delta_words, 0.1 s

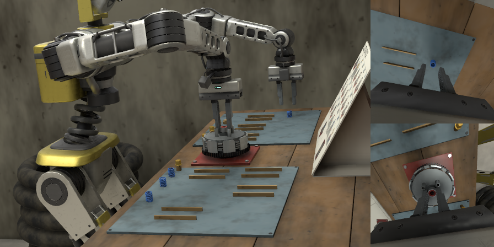R 67 383 1644, 0 100 0, -96 0 29, 21. L 302 414 2027, 0 100 0, 96 0 -28, 32. Base. Camera 471, -2 22 98, 99 10 0

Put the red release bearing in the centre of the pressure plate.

R down 5 close 10 L right 0 tipaway 0
